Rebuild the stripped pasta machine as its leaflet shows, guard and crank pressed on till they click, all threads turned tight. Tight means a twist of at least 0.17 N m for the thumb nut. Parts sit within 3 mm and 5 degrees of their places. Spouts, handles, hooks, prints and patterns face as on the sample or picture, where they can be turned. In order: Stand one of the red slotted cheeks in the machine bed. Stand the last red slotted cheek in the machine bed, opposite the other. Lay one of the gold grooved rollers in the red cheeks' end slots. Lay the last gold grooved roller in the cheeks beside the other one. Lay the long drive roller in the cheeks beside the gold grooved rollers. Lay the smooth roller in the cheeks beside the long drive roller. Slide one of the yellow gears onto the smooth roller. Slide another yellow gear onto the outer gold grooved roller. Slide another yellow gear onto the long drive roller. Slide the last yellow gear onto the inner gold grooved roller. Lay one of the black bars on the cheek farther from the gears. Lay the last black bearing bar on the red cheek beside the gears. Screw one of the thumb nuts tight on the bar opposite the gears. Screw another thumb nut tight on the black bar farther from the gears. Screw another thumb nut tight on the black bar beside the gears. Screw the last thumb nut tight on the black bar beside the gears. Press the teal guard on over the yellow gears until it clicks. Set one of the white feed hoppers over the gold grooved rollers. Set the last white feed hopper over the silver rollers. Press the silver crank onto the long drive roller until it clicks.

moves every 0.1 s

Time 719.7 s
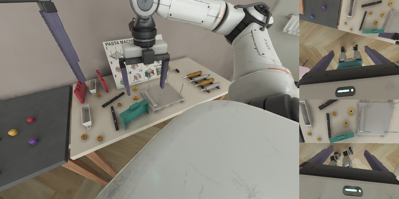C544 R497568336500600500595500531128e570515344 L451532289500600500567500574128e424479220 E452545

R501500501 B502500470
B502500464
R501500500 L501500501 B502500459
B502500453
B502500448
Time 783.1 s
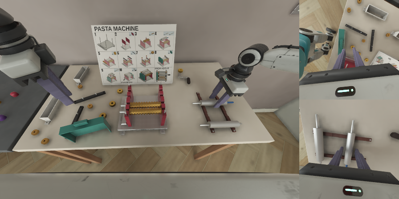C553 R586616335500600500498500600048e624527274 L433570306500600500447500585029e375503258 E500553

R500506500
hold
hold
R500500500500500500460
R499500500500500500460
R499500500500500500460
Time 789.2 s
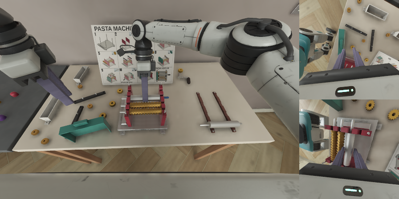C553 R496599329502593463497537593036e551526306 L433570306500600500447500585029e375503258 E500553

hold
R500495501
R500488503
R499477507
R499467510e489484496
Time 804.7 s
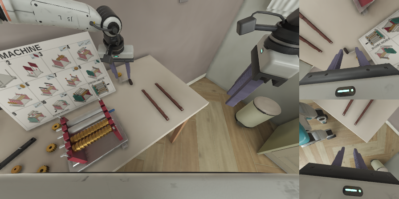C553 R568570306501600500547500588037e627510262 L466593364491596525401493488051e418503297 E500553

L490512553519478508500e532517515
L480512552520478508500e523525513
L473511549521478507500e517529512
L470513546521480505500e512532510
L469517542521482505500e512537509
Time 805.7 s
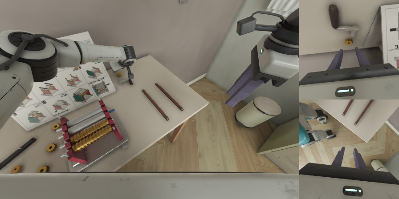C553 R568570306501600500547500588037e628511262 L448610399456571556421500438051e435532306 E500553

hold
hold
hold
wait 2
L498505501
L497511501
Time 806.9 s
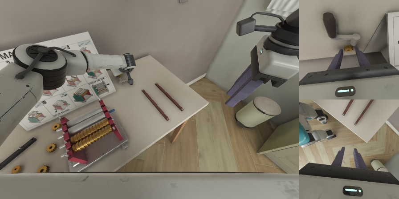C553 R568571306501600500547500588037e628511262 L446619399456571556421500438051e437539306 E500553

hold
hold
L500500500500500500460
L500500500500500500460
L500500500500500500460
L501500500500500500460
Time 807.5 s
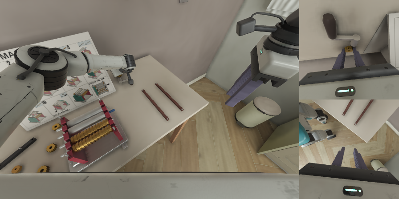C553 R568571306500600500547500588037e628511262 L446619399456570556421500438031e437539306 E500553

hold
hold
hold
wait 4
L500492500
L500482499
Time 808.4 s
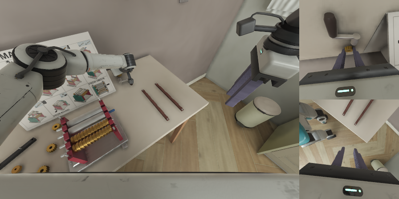C553 R568571306501600500547500588037e628511262 L447617399456570556421500439029e437538306 E500553

L500467496500499497500
L502457491500497494500
L506456481501495488500
L510461470502493481500
L513470460502491476500
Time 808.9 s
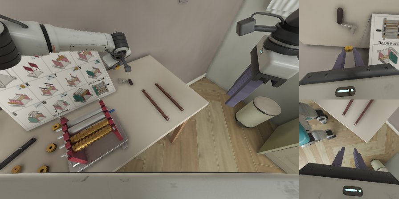C553 R568571306500600500547500588037e628511262 L450596389469577555429519433029e422522303 E500553

L515478453501489473500e453479480
L515485449500488472500e452486476
L512487448498488471500e453494474
L507488447496487471500
L502488447494487472500
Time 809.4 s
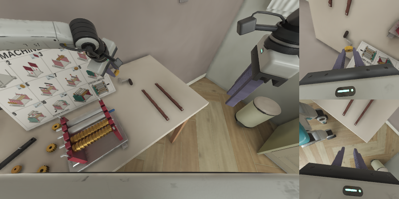C553 R568570306500600500547500588037e628510262 L456587361501586550464547420029e395515290 E500553

L496488447492487473500
L492487448491487473500
L487487449489487473500e457513446
L482488450487487474500e462515441
L478488452486487475500e468518437
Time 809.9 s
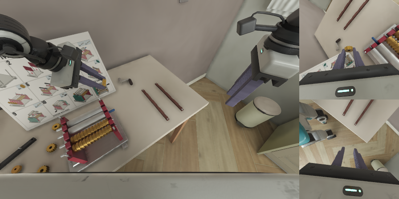C553 R568570306500600500547500588037e628511262 L449580333533586539508538408029e371522262 E500553

L475488454485487476500
L472488456483487476500
L470488458482488477500
L467488459481489478500
L465488461479490479500
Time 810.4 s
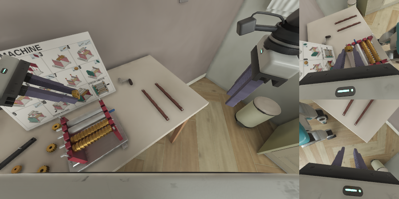C553 R568570306500600500547500588037e628511262 L433573310561576523538498407029e363533228 E500553

L463488462478491480500
L462489463477491480500e504512470
L461494464475492481500e504511478
L461500465474493483500
L465514469474495484500
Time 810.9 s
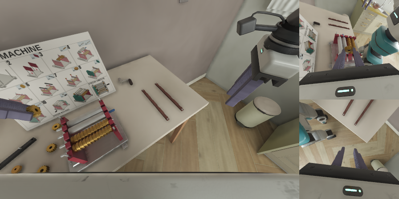C553 R568570306500600500547500588037e628510262 L413570290582556505541446426029e365539213 E500553

L472530474473496485500
L483542483474497486500
L494548492477498489500
L501546498483499493500
L504540501490499497500
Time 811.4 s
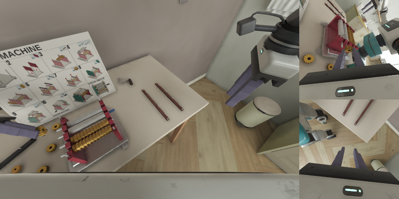C553 R568570306500600500547500588037e628510262 L408592284593536489528414456029e363535224 E500553

L504529502495499499500
L503518502
L502509501500500501500
hold
hold
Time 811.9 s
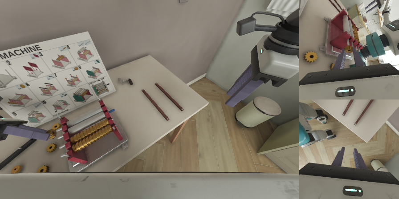C553 R568570306501600500547500588037e628510262 L409599285593535489528413459029e363535231 E500553

hold
hold
L503499503
L506499505
L509499506
L510500506
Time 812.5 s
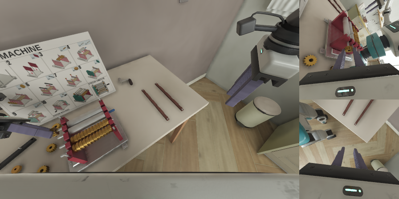C553 R568570306501600500547500588037e628510262 L412599287593535489528413459029e363535232 E500553

L511500508
L513499509
L512499509
L509499507
L505499504
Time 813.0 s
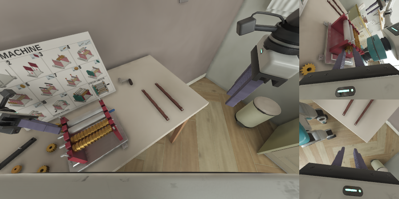C553 R568570306501600500547500588037e628510262 L417599290593535488528413459029e363535235 E500553

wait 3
L501500501
L500500500500499500510
L500500500500499500509
hold
hold
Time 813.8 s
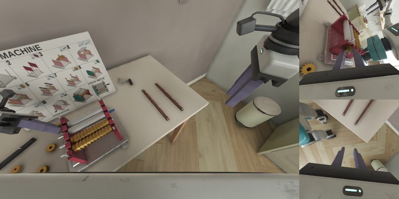C553 R568570306501600500547500588037e628510262 L417599290593535489528413459038e363535235 E500553

hold
hold
hold
hold
L495500497
L490500493
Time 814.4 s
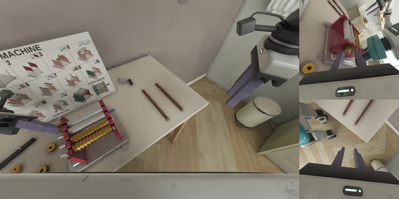C553 R568570306500600500547500588037e628510262 L416599290593535489528413459038e363535234 E500553

L482499488
L477497484
L483489488
L493482495
L500483499
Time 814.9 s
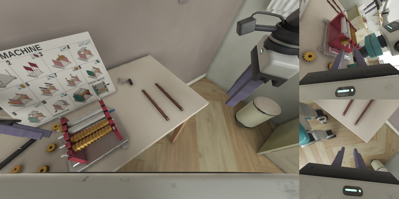C553 R568570306500600500547500588037e628510262 L408594284593536489529413459038e363535228 E500553

L501488501
hold
L500498500
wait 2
B500500501
B501500507
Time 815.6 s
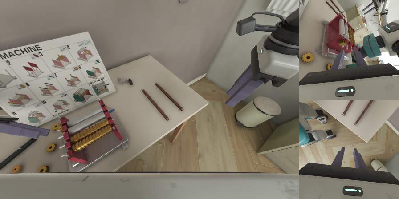C553 R568570306500600500547500588037e628510262 L408591284593535489528413459038e363535226 E500553

B503500519
B504500533
R499500501 B506500545
L499500499 B508500555
R499500501 B509501564
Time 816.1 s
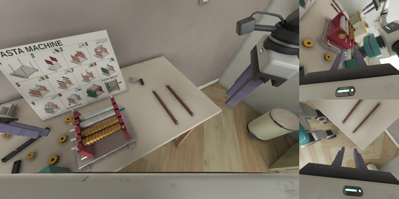C553 R568570307500600500547500588037e627510262 L408591284593535489528413459038e363535226 E500553

B509501570
B509501573
B510501573
B510500571
B509500567
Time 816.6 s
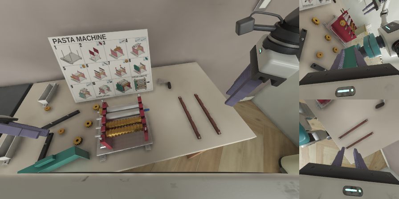C553 R568570307501600500547500588037e627510262 L408591284593535489528413459038e363535226 E500553

B508500560
B507501550
B505501538
B503500526
R501500499 L501500500 B501500513
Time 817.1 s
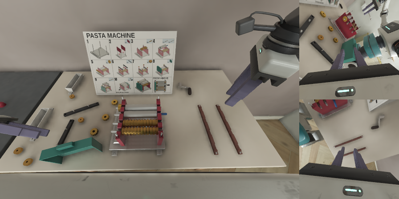C553 R568570307501600500547500588037e627510263 L408591284593535489528413459038e363535225 E500553

hold
R501500499 L501500501
hold
L500500500
hold
hold
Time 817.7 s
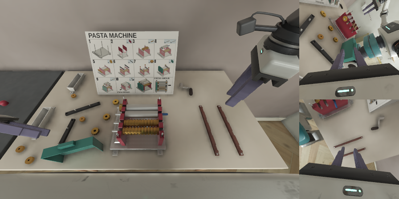C553 R568570306501600500547500588037e628510262 L408591285593535489528413459038e363535226 E500553

L505501505501500500512
L511502512503502501500
L519503521509506505500
L526505528516509508500
L528506531521512509500
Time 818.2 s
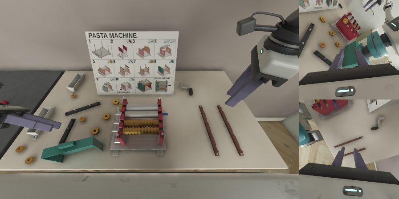C553 R568570306501600500547500588037e628510262 L414593291590541487529419449044e363535233 E500553

L528507531523515510500
L527506531523516510500
L527506531522517510500
L527506531521519509500
L527506531519520509500
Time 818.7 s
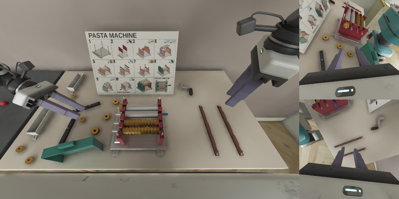C553 R568570306501600500547500588037e628510262 L430596308576562483519453414050e366533251 E500553

L526506531518520509500e516491541
L526505531518521509500e519489541
L527505531517522509500
L527506531516523509500
L526508531515524508500
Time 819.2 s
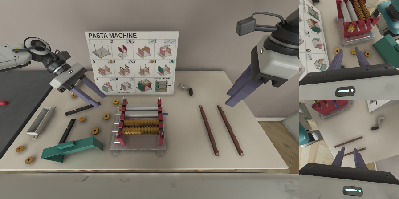C553 R568570306501600500547500588037e628510262 L446599327554582479481488403050e378528275 E500553

L524511529513523508500
L519519524510520507500
L514524517508516505500
L507522509505509503500
L502516503
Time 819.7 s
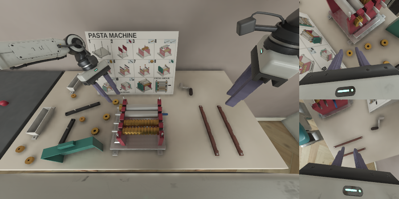C553 R568570306501600500547500588037e628510262 L455609338537590478450500414050e393530290 E500553

L500508501501500500500
hold
hold
hold
hold
L499506500
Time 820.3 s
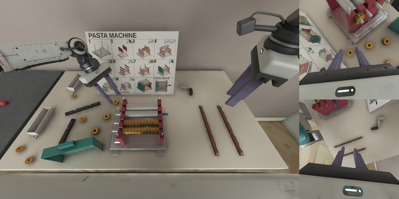C553 R568570306500600500547500588037e628511262 L455611338537591479450500414050e393531290 E500553

L499512500
L500516500
L500517500
L500514500
L500510500
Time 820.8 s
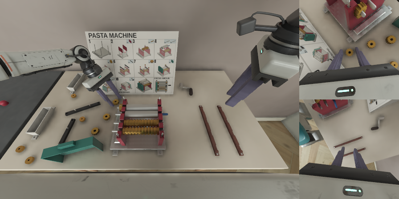C553 R568570306500600500547500588037e628510262 L455619338537591479450500414050e394534291 E500553

L500505500
hold
hold
L500500500500500501460
L500500500500500500460
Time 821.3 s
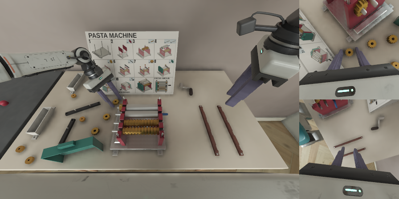C553 R568570306500600500547500588037e628511262 L455620338536591479450500414049e394535291 E500553

L500500500500500500460
L500500500500500500462
hold
hold
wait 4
L500492500
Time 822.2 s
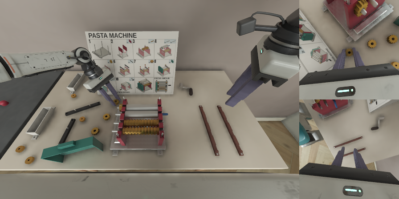C553 R568570306501600500547500588037e628510262 L455620338536591479449500414029e394535291 E500553

L500482499500501499500
L500471496501506495500
L500465491502512489500
L500471483504517484500
L499482476505520480500e480504483
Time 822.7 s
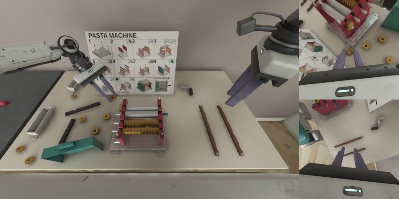C553 R568570306500600500547500588037e628510262 L455605333548584475434515426029e388532287 E500553

L498491472506521478500e480510480
L498495471508520478500
L498497470509519477500
L498497470510518477500
L498498470512517477500
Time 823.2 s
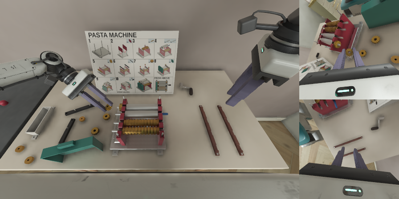C553 R568570306500600500547500588037e628510262 L454602317569564466428556458029e378539275 E500553

L498497470513516476500
L497497471513514476500
L497497471514513476500
L497496471515511475500
L497496471516510475500
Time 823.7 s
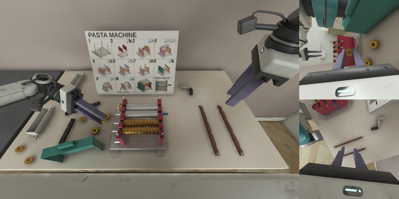C553 R568570306500600500547500588037e628510262 L453600301584538462456590493029e371546262 E500553

L498496471516509475500
L502496472516508476500
L511496477516506477500
L519497483515504479500
L520498490509502487500
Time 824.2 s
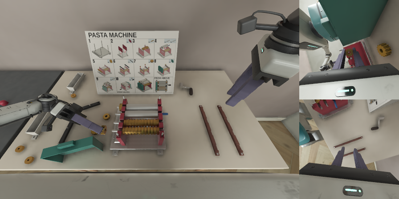C553 R568570306500600500547500588037e628510262 L458598288591513460497597523029e370551256 E500553

L516499497504500494500e503502504
L508500499
hold
hold
L500500500
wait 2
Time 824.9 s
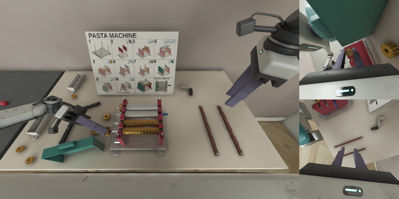C553 R568571306501600500547500588037e628511262 L461599288591511460500597525029e371553257 E500553

L504500500
L508499500
L510499500
L511500500
L513500500
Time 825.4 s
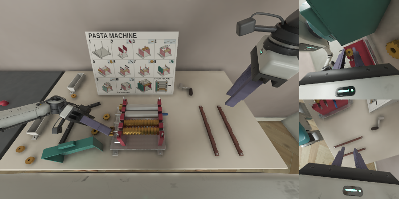C553 R568571306501600500547500588037e628511262 L466599288591511460500597525029e372554258 E500553

L515500500
L515500500
L512500500
L507500500
hold
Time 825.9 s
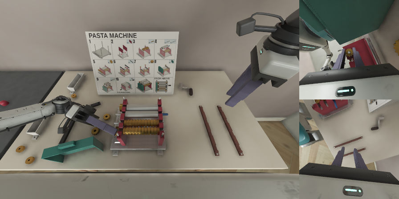C553 R568571306501600500547500588037e628511262 L470599288591511460500597525029e373555260 E500553

L504500500500500500500
hold
L503500500
L502500500
L501500500500500500510
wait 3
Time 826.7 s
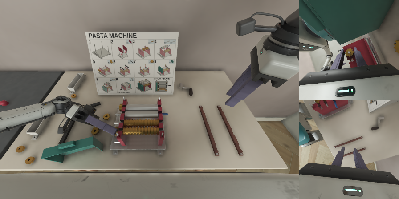C553 R568571306501600500547500588037e628511262 L470599288591511460500597525039e373555260 E500553

hold
hold
L492500500
L482501500500500501512
L471502501498502507500
L465503503496504514500
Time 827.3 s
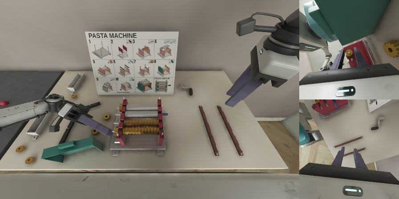C553 R568571306501600500547500588037e628511262 L461599288589516458493597523039e371553258 E500553

L471504508494504522500
L481505513492504528500
L489506517493503531500
L494506520494502531500e510485526
L495505521495500531500
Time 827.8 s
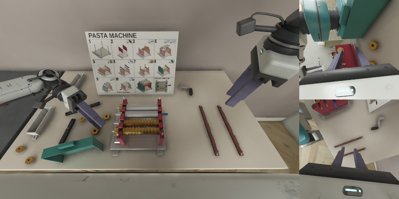C553 R568570306501600500547500588037e628510262 L453602297568553449445582513051e373545265 E500553

L494504522496499532500
L494503522497497532500
L494503522499496531500
L493504523501495531500
L492505522502494531500
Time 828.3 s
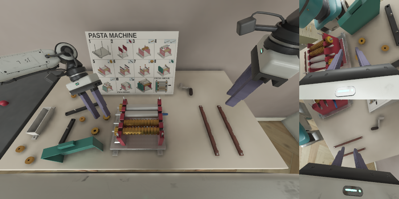C553 R568570306501600500547500588037e628510262 L449604309530582451407537506051e383537281 E500553

L493509519504494530500
L494515515505494528500e525488522
L495517508504495520500e519492515
L497515503503497511500
L499508501
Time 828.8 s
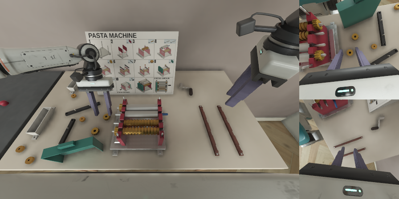C553 R568571306501600500547500588037e628511262 L446611314501590457400501499051e394532291 E500553

hold
L501501500500500500500
hold
L500500500
hold
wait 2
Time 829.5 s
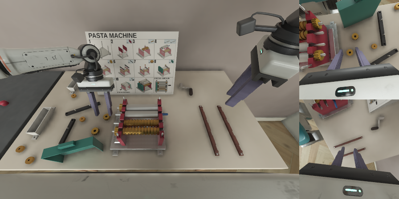C553 R568571306500600500547500588037e628511262 L446611314501590457400500498051e394532291 E500553

L500505499
L499511499
L499516499
L500518500
L500515500
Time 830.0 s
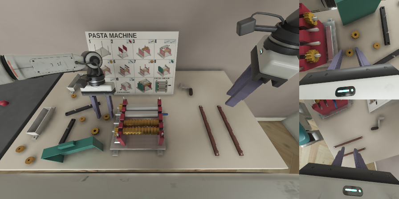C553 R568571306500600500547500588037e628511262 L446618314501590457400500499051e395535292 E500553

L499510500
hold
L500502500
L500500500501500500460
L500500500500500500460
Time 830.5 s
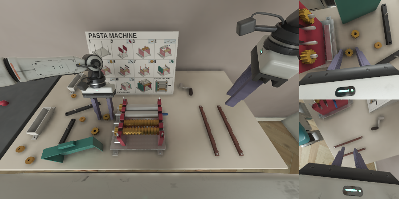C553 R568571306500600500547500588037e628511262 L446620314501591458400500499051e395536292 E500553

L500500500500500500460
hold
L500500500500500500466
hold
hold
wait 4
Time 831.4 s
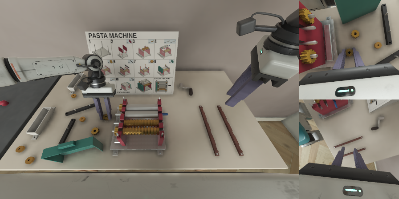C553 R568571306501600500547500588037e628511262 L446620314501591458400500499029e395536292 E500553

L500492500
L501484500500500499500
L503478499497501491500
L505476497494502482500
L506479495493502476500
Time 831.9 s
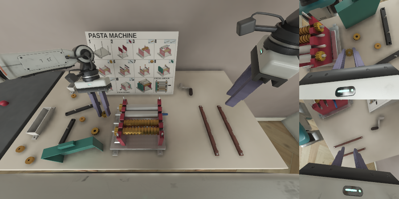C553 R568571306500600500547500588037e628511262 L447612313512588454401514500029e391535289 E500553

L507483493493502472500
L509485492494502471500
L509485491496502471500
L509484491497501470500
L508484492498500470500
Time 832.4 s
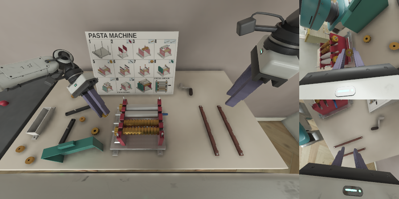C553 R568571306500600500547500588037e628511262 L452602309557562446426567500029e383542280 E500553

L508483492499499470500
L508484493500497470500
L509489494501496471500e494516488
L511495495502495471500
L512500498502494471500
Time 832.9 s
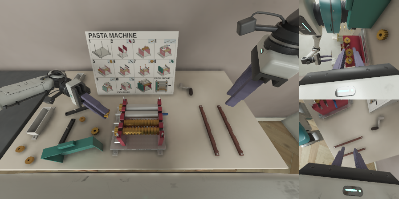C553 R568570306500600500547500588037e628511262 L457596306584522451473596498029e379552272 E500553

L510504500503493473500
L508506501502495480500
L507506501502496488500
L505504500501498495500
hold
